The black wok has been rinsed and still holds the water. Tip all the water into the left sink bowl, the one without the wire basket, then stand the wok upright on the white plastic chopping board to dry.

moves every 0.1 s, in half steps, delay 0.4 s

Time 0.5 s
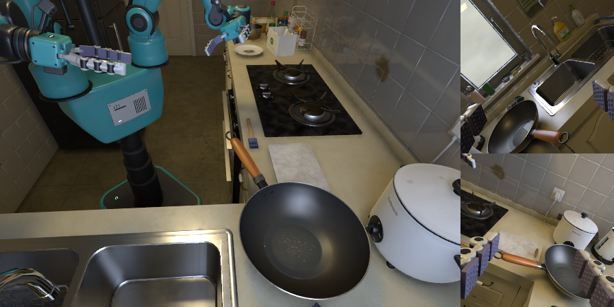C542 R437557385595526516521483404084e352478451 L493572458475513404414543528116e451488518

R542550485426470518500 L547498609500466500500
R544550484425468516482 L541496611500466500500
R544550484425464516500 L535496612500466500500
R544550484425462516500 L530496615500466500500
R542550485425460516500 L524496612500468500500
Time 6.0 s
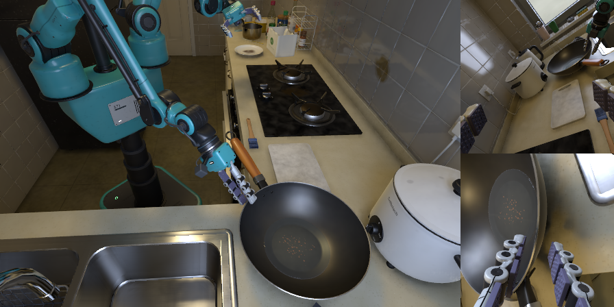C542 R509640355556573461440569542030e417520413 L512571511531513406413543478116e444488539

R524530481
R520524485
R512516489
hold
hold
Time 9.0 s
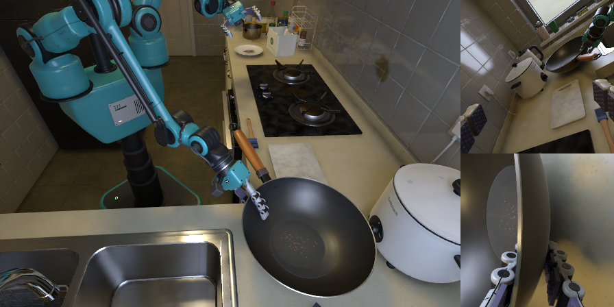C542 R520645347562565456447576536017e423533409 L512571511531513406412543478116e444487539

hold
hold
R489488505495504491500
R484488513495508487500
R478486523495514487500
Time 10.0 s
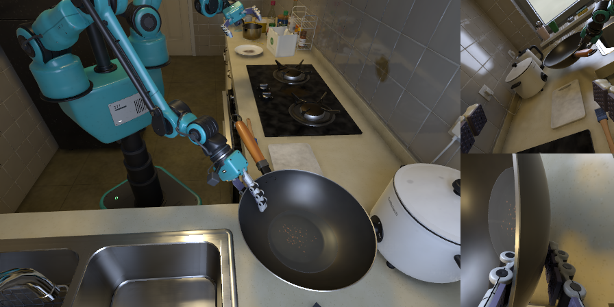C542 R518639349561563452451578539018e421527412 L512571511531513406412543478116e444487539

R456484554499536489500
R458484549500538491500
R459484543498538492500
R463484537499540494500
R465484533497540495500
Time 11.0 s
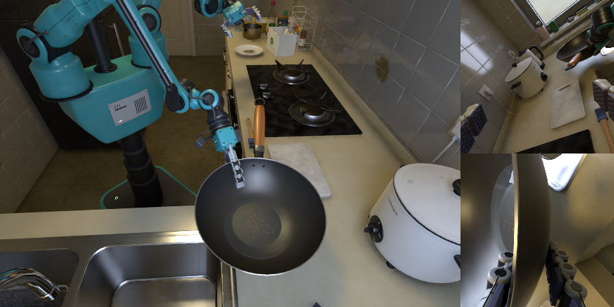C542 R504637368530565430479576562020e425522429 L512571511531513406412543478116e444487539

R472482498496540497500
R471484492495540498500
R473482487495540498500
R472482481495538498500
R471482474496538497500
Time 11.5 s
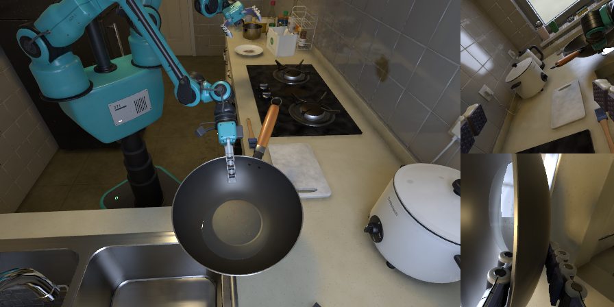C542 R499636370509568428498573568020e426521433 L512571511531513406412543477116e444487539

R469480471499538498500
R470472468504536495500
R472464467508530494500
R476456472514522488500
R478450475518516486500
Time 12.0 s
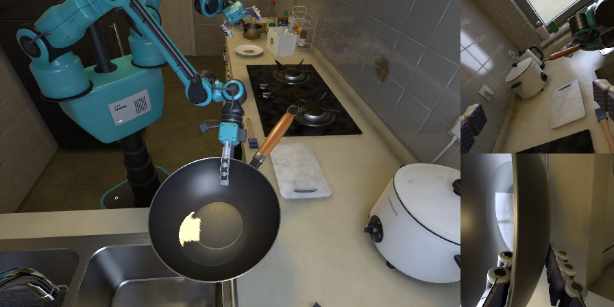C542 R494634366488571431519570569020e427524431 L512571511531513406412543477116e444487539

R482444482523510484500
R483444484525506483500
R485444483524502481500
R485448483522500482500
R484450481522498482500
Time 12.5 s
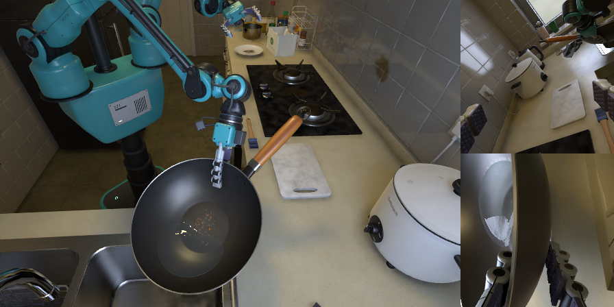C542 R489629360481583447537556574021e422520425 L512571511531513406413543478116e444487539

R484454481521498485500
R484454481521498485500
R483456480520500485500
R483456480517500485500
R482456478517500485500
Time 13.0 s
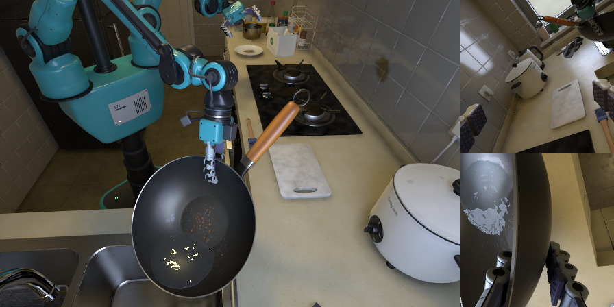C542 R487620356494595469544530584021e412509420 L512571511531513406412543478116e444488539

R480454479515498486500
R480452479515498486500
R479450477516500487500
R481450476516500487500
R480450474518500486500
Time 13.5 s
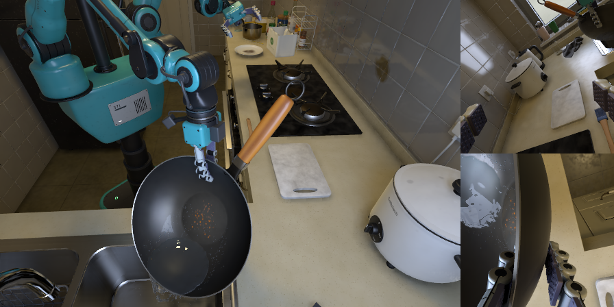C542 R484613352506599488546508588019e404505415 L512571511531513406412543478116e444488539

R479452472517498485500
R476452470517498485500
R475452468517500485500
R473452469518500486500
R475454468518500486500
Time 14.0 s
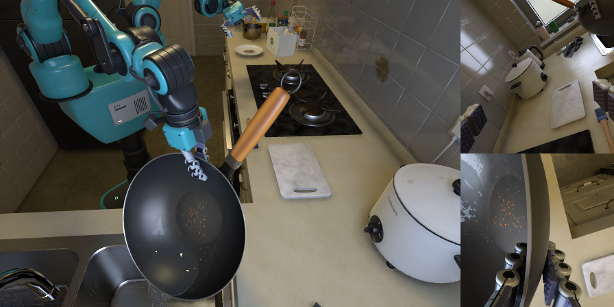C542 R481606347516599505545488588011e398503410 L512571511531513406412543478116e444488539

R473454465517498485500
R470452459519500484500
R466452455519500484500
R462452452519500484500
R461454450519500484500
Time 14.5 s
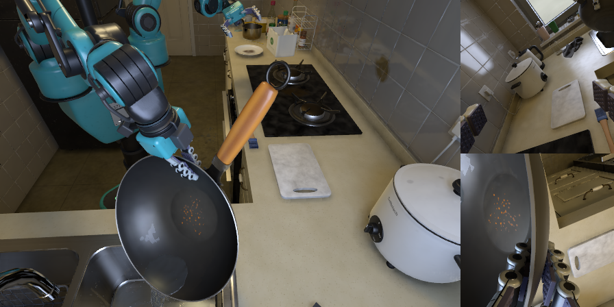C542 R476598341526594522542469585009e394504404 L512571511531513406413543478116e444488539

R462456448520500483500
R464462451519500484500
R468466456515500486500
R474474466511500490500
R478478475507500492500
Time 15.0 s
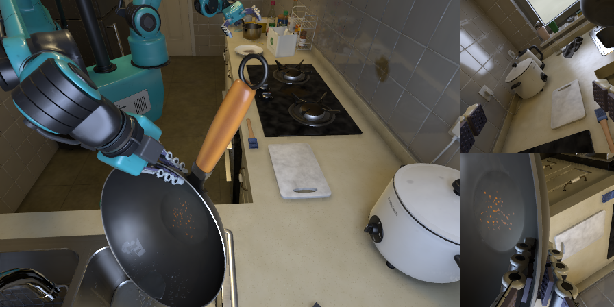C542 R470590331536585537537450578006e390509395 L512571511531513406413543478116e444488539

hold
R490486494
R496488500
R496490502498500501500
R496490502
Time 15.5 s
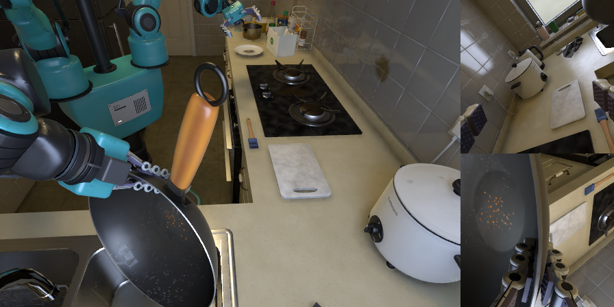C542 R465586323543577547533438571006e387517387 L512571511531513406413543478116e444488539

hold
R496490500498500501500
hold
hold
hold
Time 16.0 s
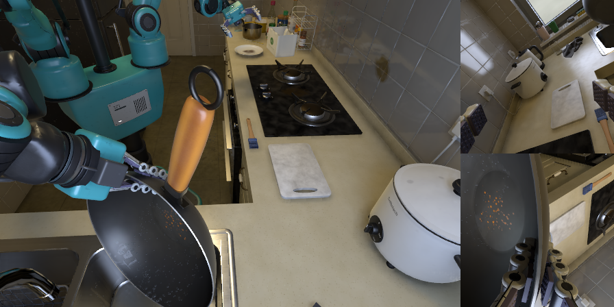C542 R464586323543577548533437571006e387518386 L512571511531513406413543478116e444488539

hold
hold
R499488503
hold
hold
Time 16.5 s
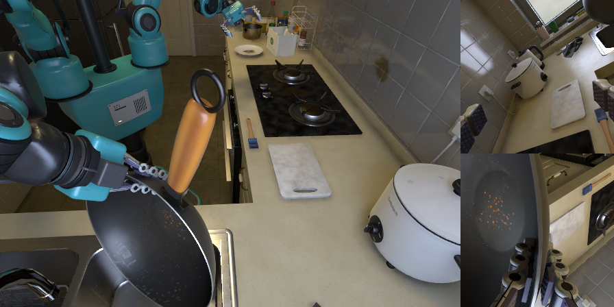C542 R464586323542577548533437570006e387519385 L512571511531513406413543478116e444488539

R503492510494500501500
R507494519490500503500
R517498534484500508500
R526502547477500512500
R535508559470500516500
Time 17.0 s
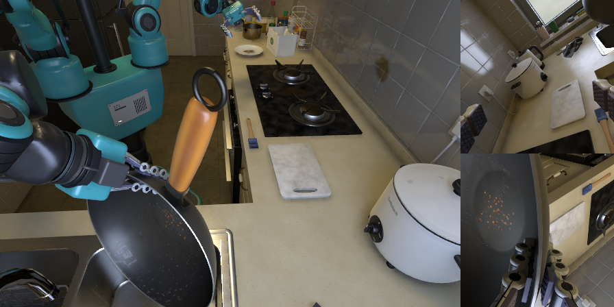C542 R465586323542577548533437570006e387519386 L512571511531513406413543478116e444488539

R543516570464500518500
R546526576459500521500
R546534577456500525500
R546540576455500526500
R543546570455500526500
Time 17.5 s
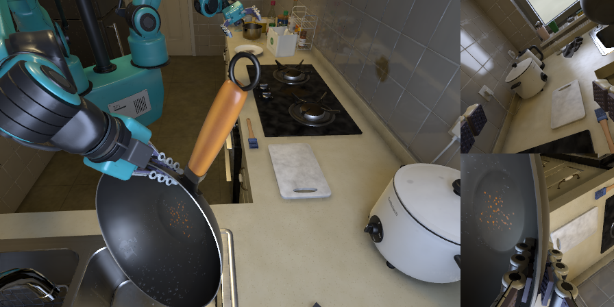C542 R470588331536585538538449577006e389511393 L512571511531513406413543478116e444488539

R539548563454500524500
R536550558454500524500
R534552557452498525500
R534552561451496523500
R539550572450490521500
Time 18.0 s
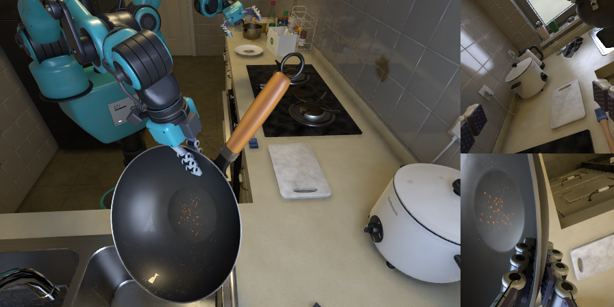C542 R480598346520597511545481587006e394502408 L512571511531513406412543478116e444488539

R543548584449486519500
R546546593451480518500
R548544597452478516500
R548544597452476516500
R546544593454476515500
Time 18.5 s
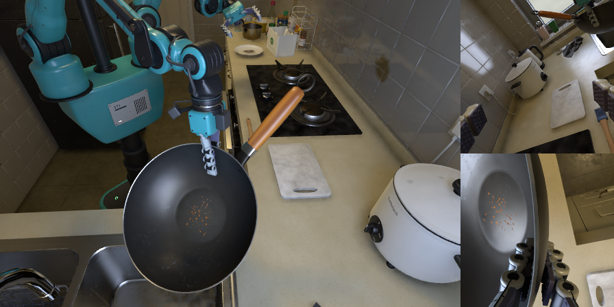C542 R488612359505598482543515589008e403503418 L512571511531513406412543478116e444488539

R545542592454474515500
R545542592455472514500
R547540593458468510500
R549536596462464508500
R553530599466460504500
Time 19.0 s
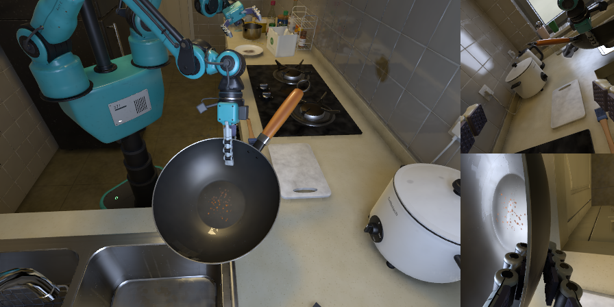C542 R499623378500588453525546585013e416509431 L512571511531513406412543478116e444487539

R556522604473456500500
R561514606479454499500
R565508604486452498500
R566504599487452497500
R568504593489450497500
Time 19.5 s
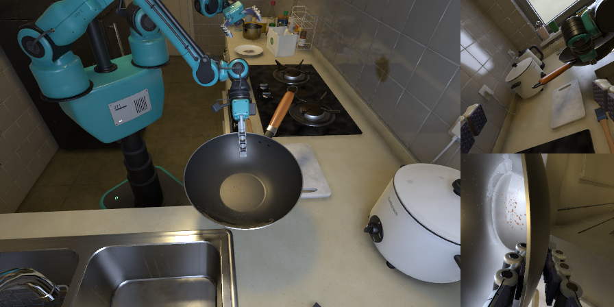C542 R509633397508574434502566575013e427520444 L512571511531513406412543478116e443487539

R571504585489450497500
R571504578489450497500
R573504568488452495500
R573508559488454495500
R561524545490462494500
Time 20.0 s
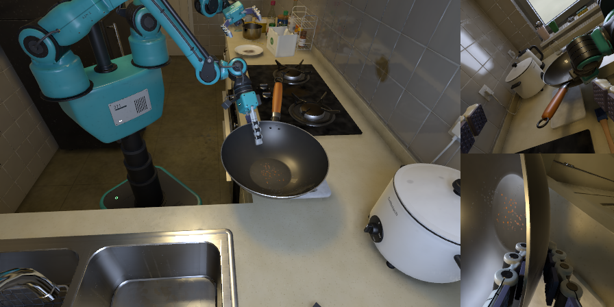C542 R523637417531570436477571567013e430524454 L512571511531513406412543478116e443487539

R545544531493472495500
R523548515499484498500
R510542506506494504500
R500526500509500504500
R496514500508500503500
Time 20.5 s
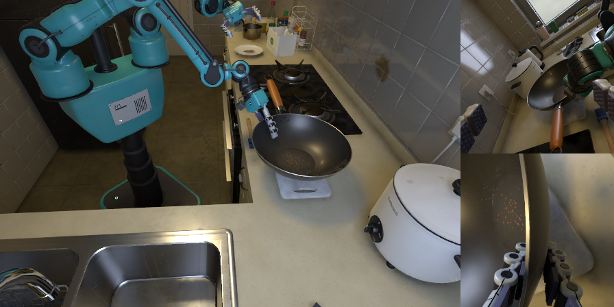C542 R537640429549569446458573554013e432530458 L512571511531513406412543478116e443487539

hold
hold
R497494499
hold
hold
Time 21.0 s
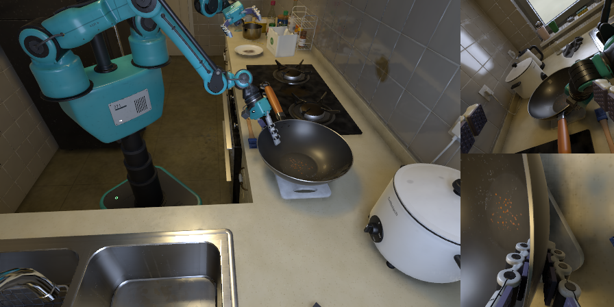C542 R541650432549574454451568555010e435536457 L512571511531513406413543477116e443487539

R497496499499502498520
hold
hold
hold
R498498501499500498500
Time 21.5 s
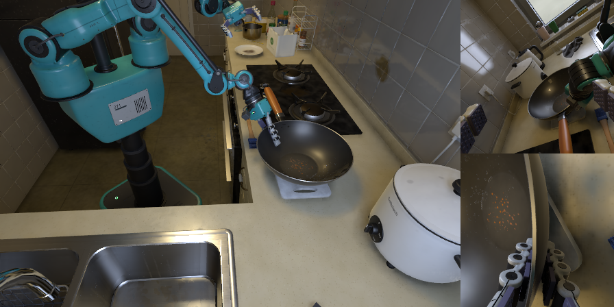C542 R541650432549574455450567556009e435536456 L512571511531513406412543478116e443487539

hold
R495492503
R488484506
R477468516
R467452528
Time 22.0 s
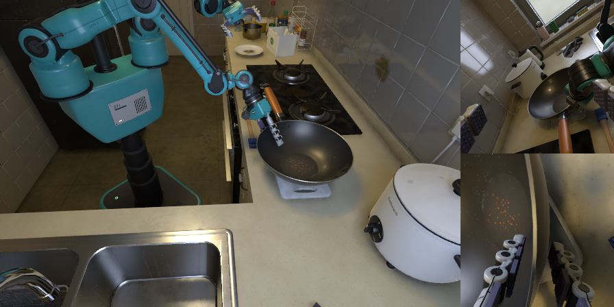C542 R541650431549574454451567556030e435537456 L512571511531513406413543477116e444487539

R457436538
R448422547
R442412552
R440406553
R442408550500500500540
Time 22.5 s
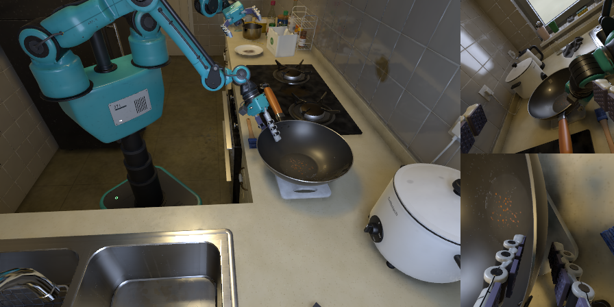C542 R538646434549574454451567556030e434533457 L512571511531513406412543478116e444487539

R450414543
R459428534
R470444524
R480462517
hold
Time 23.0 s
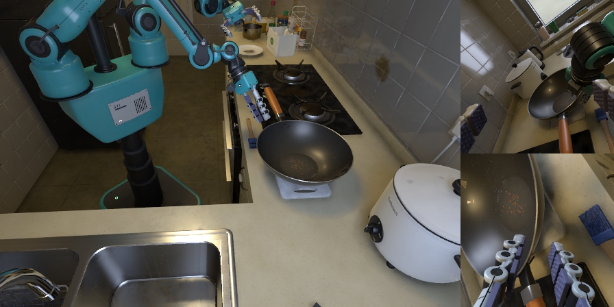C542 R527628445549574454451567556031e424516462 L512571511531513406413543478116e444487539

hold
hold
R497496499
hold
hold
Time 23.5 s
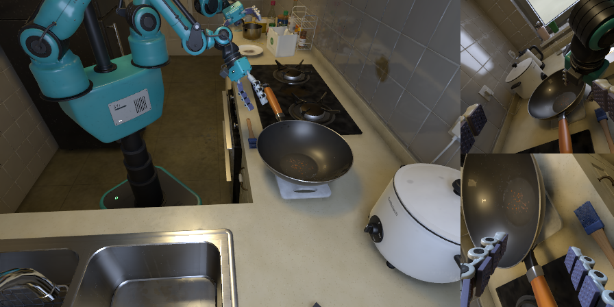C542 R522619449549574454451567556070e416507464 L512571511531513406413543478116e444487539

hold
R496496497
R495498496
hold
hold
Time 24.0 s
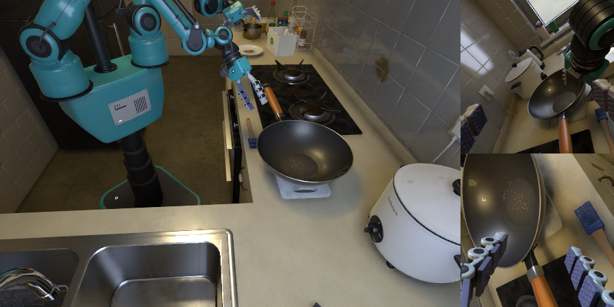C542 R522619449549574454451567556070e416507464 L512571511531513406413543477116e444487539

hold
hold
hold
hold
hold
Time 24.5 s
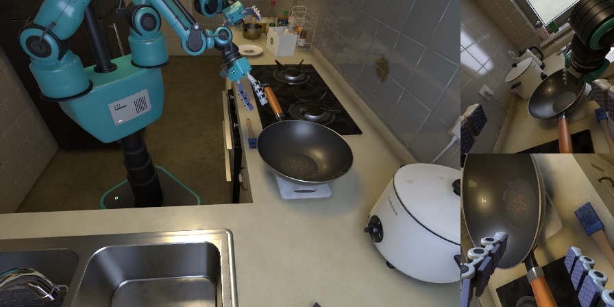C542 R522620449549574454451567556070e416507463 L512571511531513406413543478116e444487539

hold
hold
hold
hold
hold
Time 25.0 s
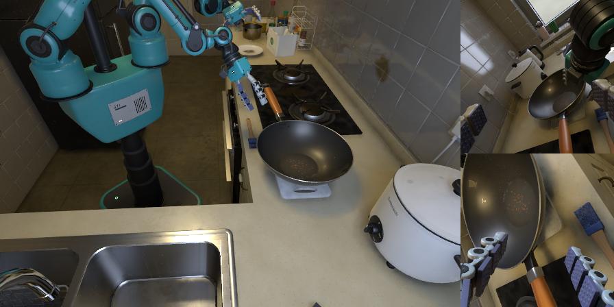C542 R522620449549574454451567556070e416507463 L512571511531513406413543478116e444487539

hold
hold
hold
hold
hold
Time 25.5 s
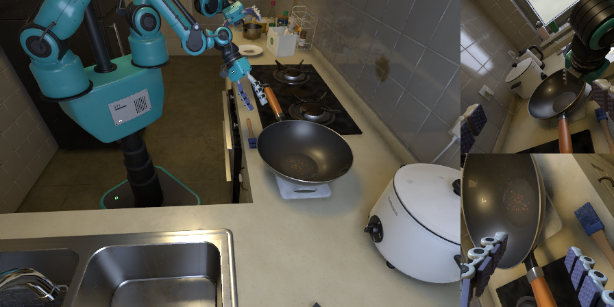C542 R522620449549574454451567556070e416507463 L512571511531513406413543478116e444487539

hold
hold
hold
hold
hold
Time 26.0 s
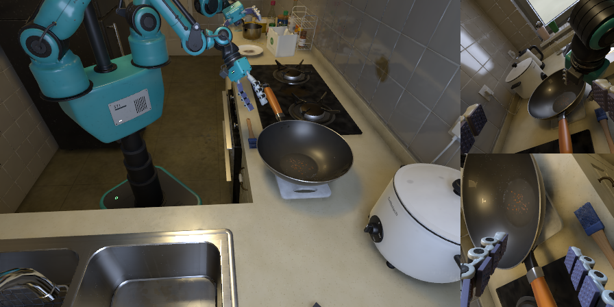C542 R522620449549574454451567556070e416507463 L512571511531513406413543478116e444487539

done
